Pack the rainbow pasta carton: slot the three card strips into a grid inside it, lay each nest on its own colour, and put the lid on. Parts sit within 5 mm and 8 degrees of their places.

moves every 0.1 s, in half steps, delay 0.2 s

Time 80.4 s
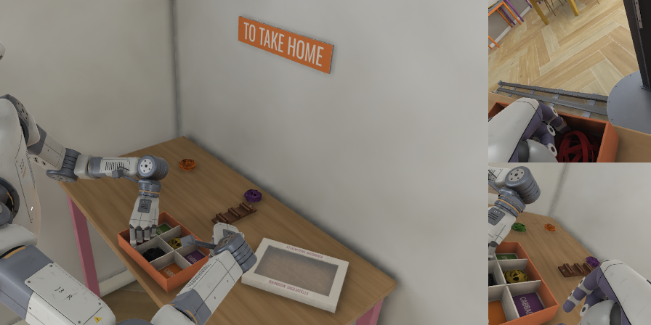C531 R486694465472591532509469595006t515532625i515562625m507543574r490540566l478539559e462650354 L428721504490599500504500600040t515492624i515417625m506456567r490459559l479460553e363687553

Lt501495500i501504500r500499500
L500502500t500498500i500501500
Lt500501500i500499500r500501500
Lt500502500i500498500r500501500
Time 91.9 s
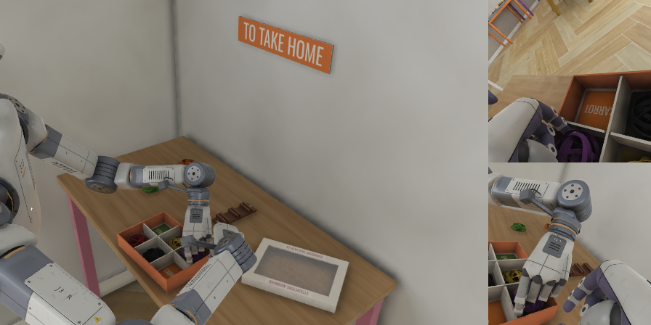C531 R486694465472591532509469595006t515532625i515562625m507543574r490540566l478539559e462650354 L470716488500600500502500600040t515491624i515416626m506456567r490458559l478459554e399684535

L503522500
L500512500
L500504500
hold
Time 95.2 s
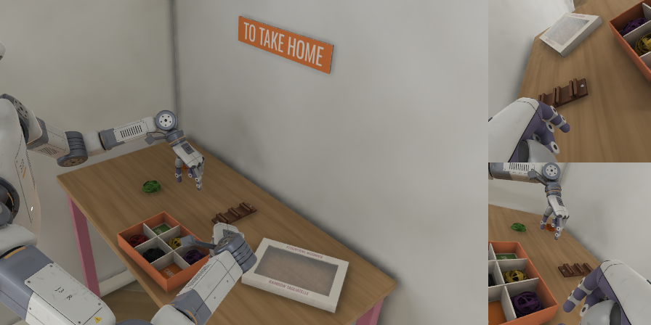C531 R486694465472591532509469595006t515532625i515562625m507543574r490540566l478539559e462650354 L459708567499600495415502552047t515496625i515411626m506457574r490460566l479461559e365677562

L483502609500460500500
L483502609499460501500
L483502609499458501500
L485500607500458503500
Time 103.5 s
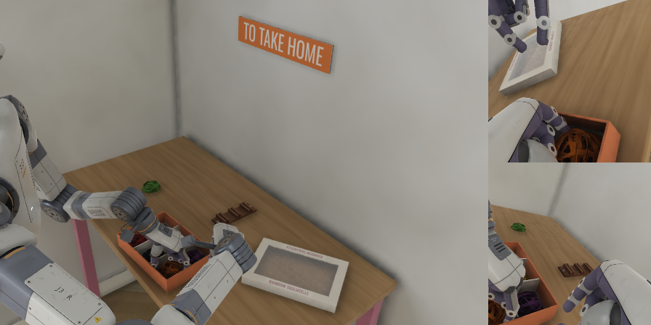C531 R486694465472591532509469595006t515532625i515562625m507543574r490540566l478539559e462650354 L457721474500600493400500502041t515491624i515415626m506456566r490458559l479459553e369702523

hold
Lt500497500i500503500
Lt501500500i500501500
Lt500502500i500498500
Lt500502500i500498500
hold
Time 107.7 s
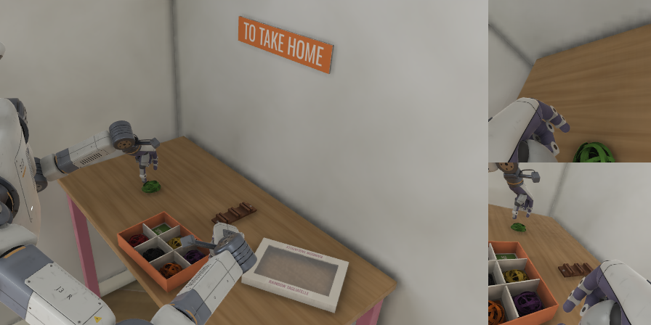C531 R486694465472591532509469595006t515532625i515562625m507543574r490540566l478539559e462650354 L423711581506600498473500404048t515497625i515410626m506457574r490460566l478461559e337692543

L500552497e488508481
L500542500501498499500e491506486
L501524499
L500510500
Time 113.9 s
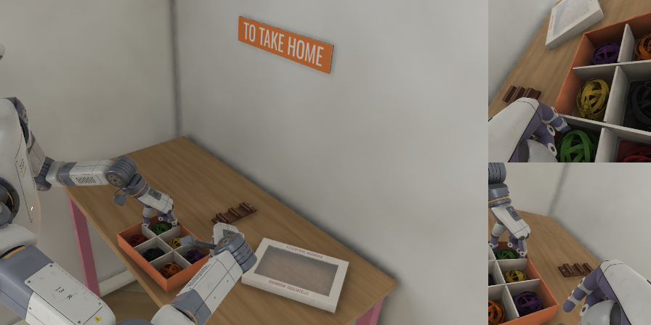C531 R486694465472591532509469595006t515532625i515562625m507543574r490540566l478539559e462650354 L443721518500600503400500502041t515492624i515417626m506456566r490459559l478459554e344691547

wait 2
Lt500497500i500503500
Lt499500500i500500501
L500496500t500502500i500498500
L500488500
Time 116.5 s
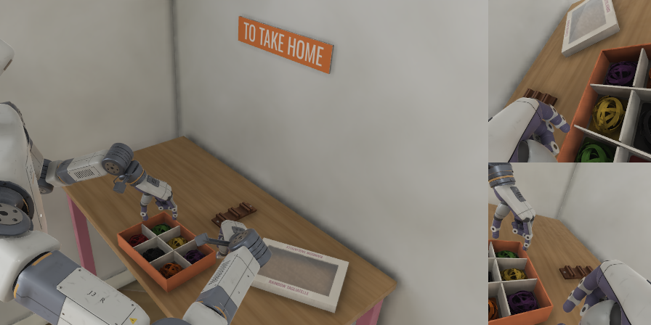C531 R492694467469591529499469595006t515532625i515562625m507543574r490540566l478539559e476650355 L443707516500600503400501492048t515496624i515411626m506456574r490460566l478461559e347690540

B512432573
B509430574
B506429574
B502431572
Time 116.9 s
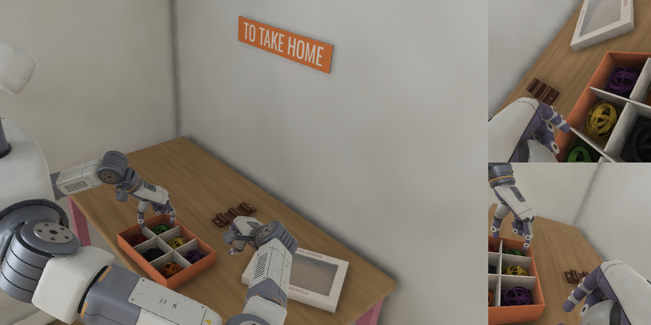C531 R499694471464591523481469593006t515532625i515562625m507543574r490540566l478539559e505650358 L442707509500600503404500472048t515496624i515411626m506456574r490460566l478461559e343690515

B498435568
B495442562
R497500500500500500500 B493450555
B493459545
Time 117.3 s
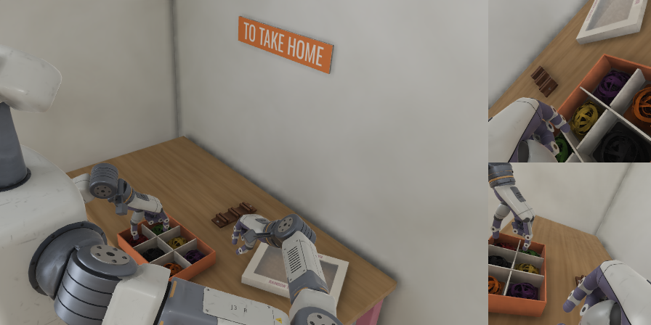C531 R502694471460590515462469587006t515532625i515562625m507543574r490540566l478539559e531650363 L439707497499600503411500454048t515496624i515411626m506456574r490460566l478461559e341690483

B493469535
B495480523
B498490511
hold
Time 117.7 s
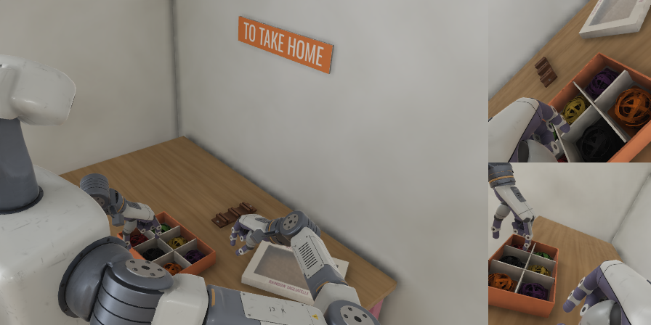C531 R501694470458590510452469582006t515532625i515562625m507543574r490540566l478539559e545650367 L436707488498600503418500443048t515496624i515411626m506456574r490460566l478461559e340690461

hold
hold
hold
hold
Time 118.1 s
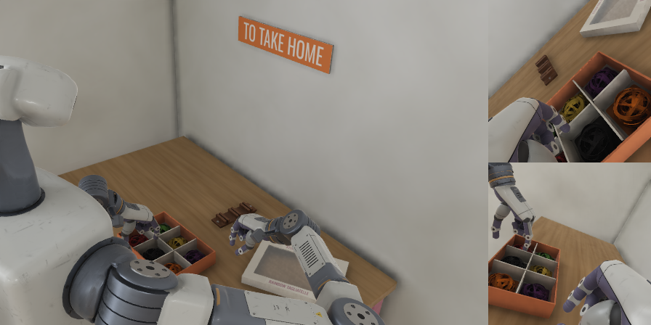C531 R501694471458590509451469582006t515532625i515562625m507543574r490540566l478539559e547650368 L435707488499600503418500442048t515496624i515411626m506456574r490460566l478461559e340690458

hold
hold
hold
R517504499497506500500t500491500i499508500 L516500501499496499500
R538508496496512502500t500479500i499520500 L536502502497492495500
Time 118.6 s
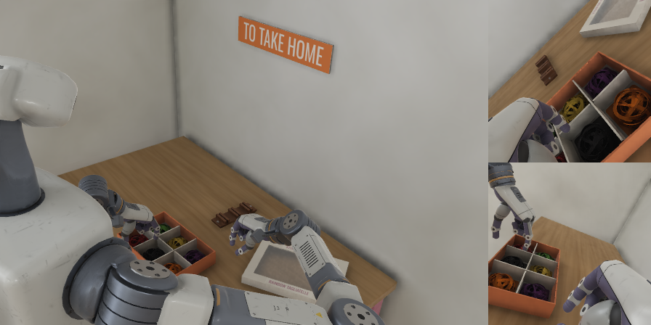C531 R501694470458590510451469582006t515532625i515562625m507543574r490540566l478539559e547650368 L435707488499600503418500442048t515496624i515411626m506456574r490460566l478461559e341690458

R572514495492524503500t500474500i499525500 L565502505492486491500
R595518493489530503500i500518500 L585502507489482488500
R613522491486536504500 L602502508489478485500
R617524489486538504500e507486474 L610504509488474484500
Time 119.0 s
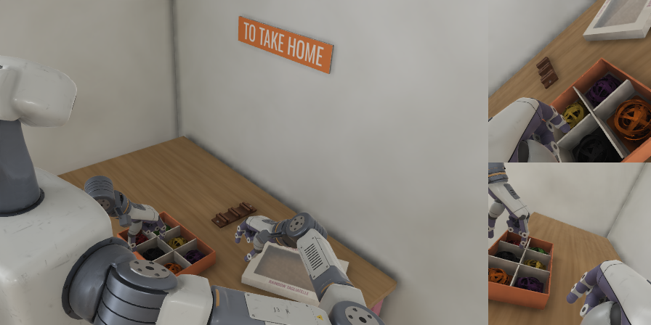C531 R508696470458590510458471586033t515514625i514581626m507543574r490540566l478539559e548650365 L442708488502600500421501438048t515496624i515411626m506456574r490460566l478461559e347693457

R620524489486540504500e506484478 L612504509488474484500
R618524491486540504500e505486486 L611504508489474482500
R618524491486540504500e504492493 L609504507489476482500e590502495
R618524491486540504500e503494500 L611506508488474481500e576488520
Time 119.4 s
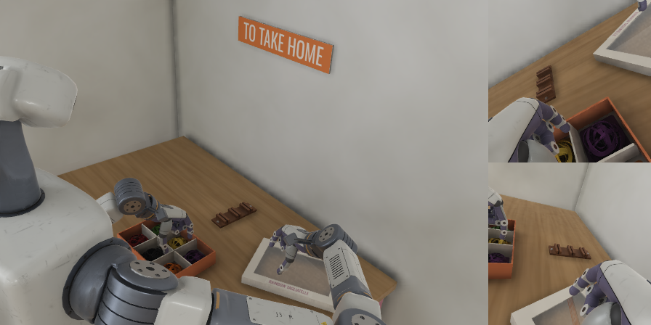C531 R531700468459590512483479596047t515505625i515589626m507543574r490540566l478539559e549648360 L463708490513599493433503426048t515496624i515411626m506456574r490460566l478461559e369698456

R620524492486540504500e502494507 L612504509488474481500e566472543
R620524492486540504500e501494514 L611506508486474482500e565464550
R614524492486538504500e500496521 L607504507488476484500e564460549
R606522493487536502500 L598504507489478485500e564464533
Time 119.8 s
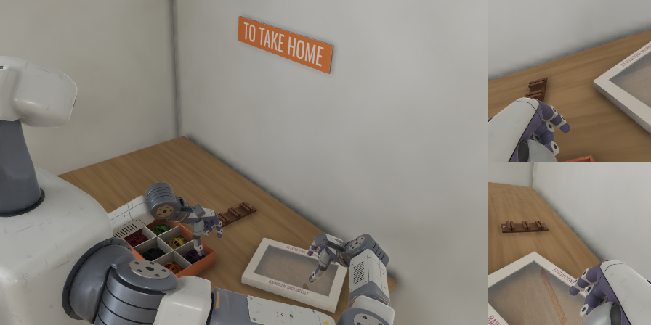C531 R554705466459590515510488599047t515505625i515589626m507543574r490540566l478539559e549646359 L486709491526596488447503415048t515496624i515411626m506456574r490460566l478461559e385697458

R583516494490528502500 L575504506492482488500e556478510
R558510495493520502500 L553502504495488490500
R528506496 L524502503497494495500
R510502498499504499500 L507500501
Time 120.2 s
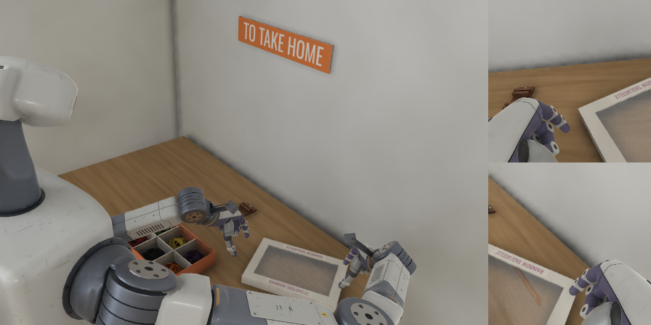C531 R575709465460590517533497594047t515505625i515589626m507543574r490540566l478539559e549646364 L505710492537592485461501408048t515496624i515411626m506456574r490460566l478461559e398690465

hold
L499500499
hold
R499506501 L501508499
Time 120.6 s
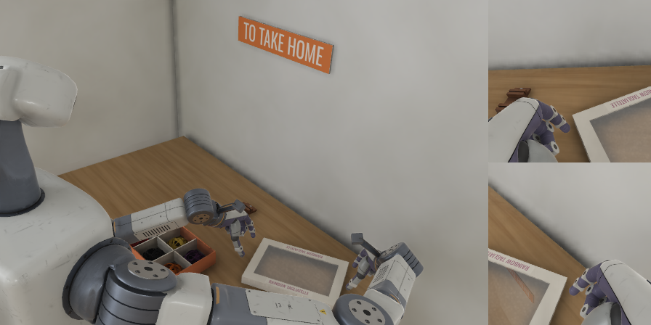C531 R579710464461590517538499593047t515505625i515589626m507543574r490540566l478539559e549646366 L509710492540591485463501407048t515496624i515411626m506456574r490460566l478461559e401690464

R496520502 L501520499
R493536502 L504536498
R494548500 L504546498
R495548503 L507546498
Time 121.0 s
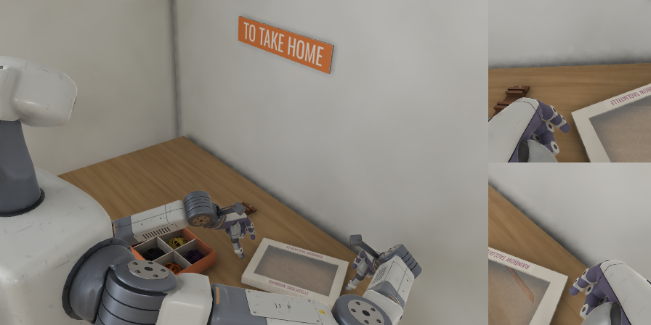C531 R578712464461591517538499593047t515505625i515589626m507543574r490540566l478539559e549647366 L509712492540591485463501407048t515496624i515411626m506456574r490460566l478461559e400690463

R492538503 L508538497
R490522505 L510522495
R488510505 L512510495
R488504505 L511502497
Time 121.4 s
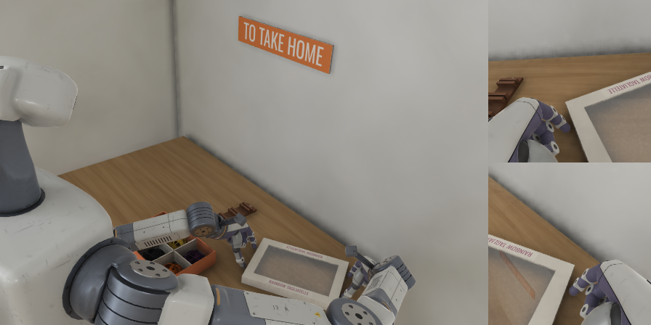C531 R577720465461591517538499593047t515505625i515589626m507543574r490540566l478539559e547651369 L510721492539591485463501407048t515496624i515411626m506456574r490460566l478461559e401691461

R493500502 L507500498
R496500502t501499500
Rm500500499r500500499
Rl501500499 Lt502499500
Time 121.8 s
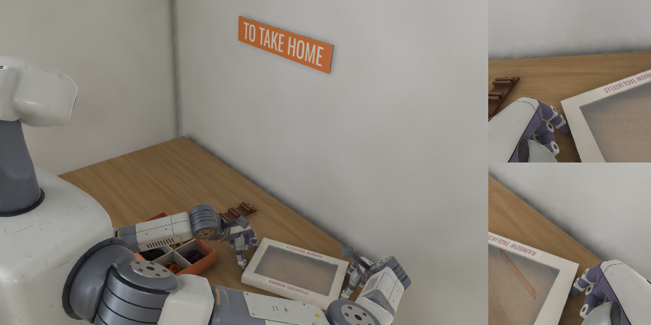C531 R576721465461591517538499593047t513505625i514589626m507543574r490540566l478539559e546652368 L512721491540591485463501407048t514496624i515411625m506456574r490460566l478461559e402691460

R499498501 L501498499
R499486501 L501486499
R499470501 L501470499t503499500
R497448500 L501446499
R496432499e516458479 L500430500e508484521
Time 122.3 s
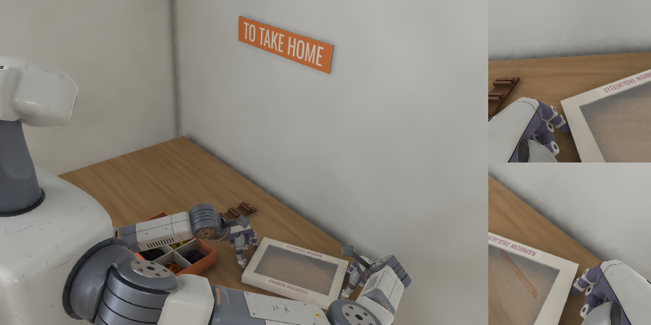C531 R576720465461591517538499593047t513504625i514589626m507543573r490540565l479539558e547652368 L512720491539591485463501407047t514496624i515411625m506456574r490460566l478461559e402691460

R489424501500502500500 L492422503
R473430503 L479428508500504500500
R441454503500506500500 L450454517500508500500t504500501e453484549
R411480504500510500500m500500499r500500499 L425478527500510500500e422490551
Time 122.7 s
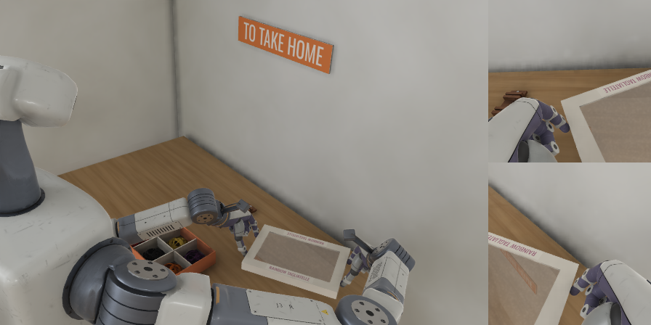C531 R574707465462591517539499592047t513504625i514589626m507543573r490540565l479539558e549644364 L511707491540591485463501407047t514496624i515411625m506456574r490460566l478461559e403689463

R391498505499512501500 L408496533500512500500i501500500e407502532
R388502505500512503500 L406500534500514500500t502500500
R388504505501514501500 L404502532500514500500t501499500i500501500m500500499r500500499
R388504505500514500500 L404504532500512500500
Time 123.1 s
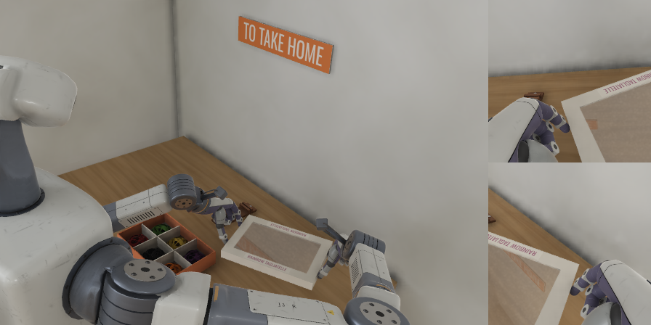C531 R558703466463591519545499590047t513504625i514589626m507544572r490540565l479539558e551638357 L496703497538591483456501410048t514497625i515411625m506456574r490460566l478461559e391687471

R390504506500512500500 L407502532499512499500l501500499
R387504506499512501500 L406502534500514500500m500500499r500500499
R387504506500514503500 L407502532500514500500
R387502506501514501500 L407504532500514500500
